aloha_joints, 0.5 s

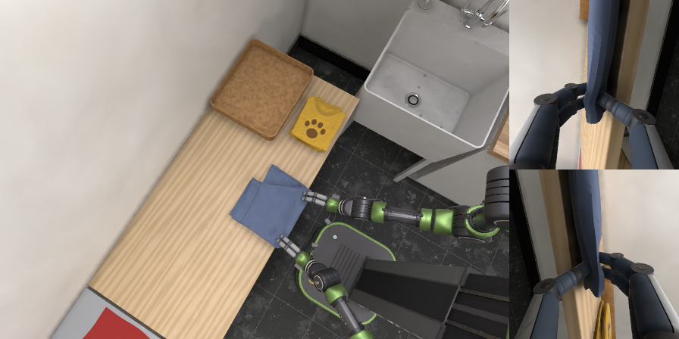R joints -17 -26 90 -4 -24 9, 439 -128 35, 96 21 -17, 17 0 99, 4, tips 0 -10 142, 12 11 145, -12 11 144. L joints -34 -22 88 -26 -30 42, 439 72 34, 96 -20 -17, -18 0 -98, 4, tips 0 9 142, 12 -12 145, -12 -12 145. Torso joints 738. Base. Camera 509 154 1373, 12 -20 -97, -86 -51 0
[-0.587, -0.391, 1.532, -0.458, -0.516, 0.730, 0.04, 0.000, 0.009, 0.142, 0.012, -0.012, 0.145, -0.012, -0.012, 0.145, -0.290, -0.449, 1.565, -0.069, -0.410, 0.149, 0.03, 0.000, -0.010, 0.142, 0.012, 0.011, 0.145, -0.012, 0.011, 0.144, 0.738, 0.000, 0.000, 0.000]

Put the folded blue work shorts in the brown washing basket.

[-0.429, -0.338, 1.776, -0.059, -0.923, 0.279, 0.00, 0.000, -0.011, 0.131, 0.012, 0.007, 0.136, -0.012, 0.008, 0.136, -0.205, -0.383, 1.807, 0.078, -0.909, -0.003, 0.00, 0.000, 0.012, 0.130, 0.012, -0.007, 0.137, -0.012, -0.007, 0.136, 0.738, 0.000, 0.000, 0.000]
